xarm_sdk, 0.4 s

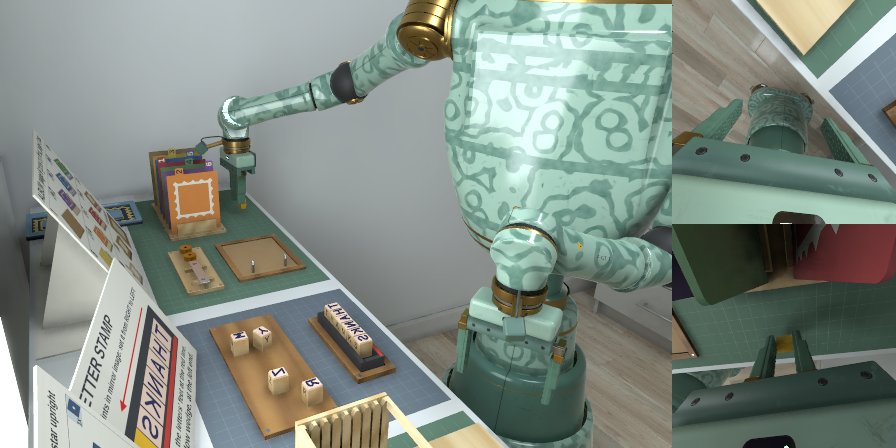R 35 -735 827, 1 0 -100, -41 -91 0, 23. L 345 42 819, 0 0 -100, 0 -100 0, 110. Base. Camera 1010 177 1315, -78 -49 -39, -54 84 2
right.set_servo_cartesian([35.3, -735.3, 826.6, -179.8, -0.6, -24.3])
right.set_gripper_position(177)
left.set_servo_cartesian([345.2, 41.8, 818.8, -179.9, 0.1, 0.0])
left.set_gripper_position(850)
base.move(0.0, 0.0, 0.0)

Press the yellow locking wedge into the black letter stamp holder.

right.set_servo_cartesian([56.2, -700.3, 860.5, -179.5, -0.5, -19.3])
right.set_gripper_position(94)
left.set_servo_cartesian([345.2, 41.8, 818.9, -180.0, 0.1, 0.0])
base.move(0.1, -0.1, 0.0)
